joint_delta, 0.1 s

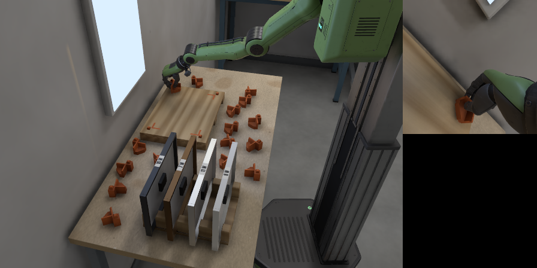R joints 33 20 42 -40 2, 623 -424 78, -5 -26 -96, 98 -22 1, 2, tips 15 39 124, 24 56 126, 6 56 125, -10 43 55. Torso joints 849. Base. Camera 492 1010 972, 0 -77 -64, -100 1 0

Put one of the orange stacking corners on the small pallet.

R507499479514498498t502514495i499493498m500493497r500499501 B500500500
